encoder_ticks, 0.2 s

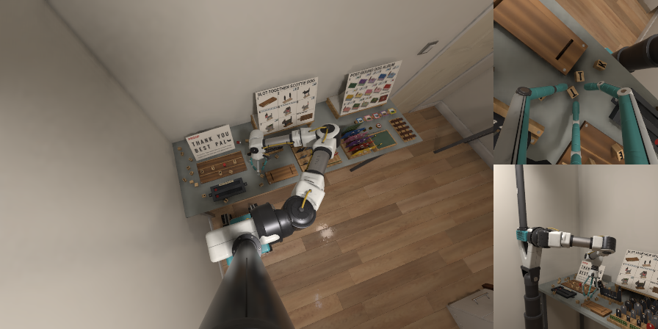R joints 83 51 -114 118 92 -74 -35, 365 -220 38, -36 1 -93, -15 99 7, 40, tips 0 -26 200, 23 13 199, -22 13 199. Torso joints 480. Base. Camera 30 -27 1139, 34 -11 -93, -31 -95 0
2997,2633,746,3389,3095,1207,1650,40,0,-26,200,23,13,199,-22,13,199,480,0,0,2048

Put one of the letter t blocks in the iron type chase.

2983,2632,740,3387,3079,1219,1653,26,0,-20,200,18,11,199,-18,10,199,480,0,0,2048
